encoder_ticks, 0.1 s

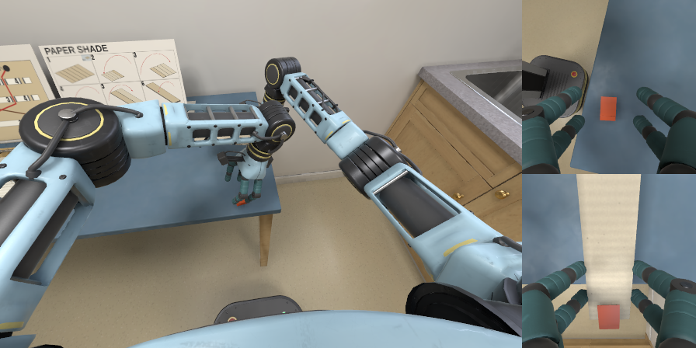R joints 64 7 -42 51 53 -97 28, 607 -78 936, 0 23 -97, 100 1 0, 45, tips 19 -30 131, 19 31 131, -19 31 131, -19 -31 131. L joints 94 -3 -107 74 -83 100 88, 427 12 934, -9 42 -90, 98 21 0, 58, tips 19 37 131, 19 -37 131, -19 -37 131, -19 37 131. Torso joints 716. Base. Camera 128 -11 1406, 58 -8 -81, -13 -99 0
2781,2123,1571,2629,2650,950,2372,45,19,-30,131,19,31,131,-19,31,131,-19,-31,131,3112,2016,829,2891,1105,3187,3047,58,19,37,131,19,-37,131,-19,-37,131,-19,37,131,716,0,0,2048

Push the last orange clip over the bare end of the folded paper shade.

2781,2122,1571,2629,2650,950,2372,31,19,-26,130,19,24,130,-19,24,129,-19,-24,130,3106,2009,824,2884,1101,3184,3044,57,19,36,131,19,-36,131,-19,-36,131,-19,37,131,716,0,0,2048
